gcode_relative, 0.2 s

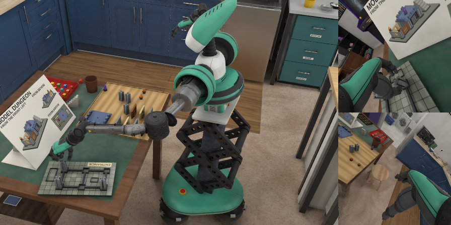R 335 -341 315, 1 0 -100, 98 20 1, 96, tips 15 -12 123, 21 106 124, 4 106 125, -13 107 122, -28 104 102. L 514 650 95, 3 3 -100, -90 -43 -4, 37, tips 15 -21 125, 24 -73 126, 7 -73 125, -10 -39 65, -22 -39 58. Base. Camera -339 1459 1255, 30 -72 -62, -91 -41 4

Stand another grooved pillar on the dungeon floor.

T2 G91 G1 X2.9 Y-32.9 Z10.2 A-0.1 B-0.1 C-6.7 S37.4
T2 M100 (ring) 0.1 -0.9 1.4
